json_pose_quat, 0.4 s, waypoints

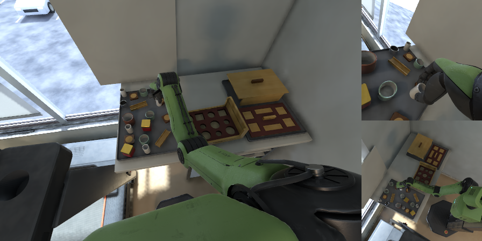R 651 -36 103, 0 0 -100, 95 31 0, 22, tips 15 28 125, 24 64 125, 6 66 125, -10 41 58. Base. Camera 118 -18 700, 52 -14 -84, -26 -97 0
{"arm": {"position": [0.651, -0.036, 0.103], "rotation": [0.001, -0.586, -0.810, -0.002], "gripper": 0.022, "thumb": [0.015, 0.028, 0.125], "index": [0.024, 0.064, 0.125], "middle": [0.006, 0.066, 0.125], "ring": [-0.010, 0.041, 0.058]}, "base": [0.000, 0.000, 0.000]}

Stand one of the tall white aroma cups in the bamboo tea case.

{"arm": {"position": [0.633, -0.059, 0.170], "rotation": [0.001, -0.606, -0.796, -0.010], "gripper": 0.007, "thumb": [0.016, 0.041, 0.121], "index": [0.023, 0.058, 0.123], "middle": [0.006, 0.059, 0.122], "ring": [-0.010, 0.042, 0.056]}}
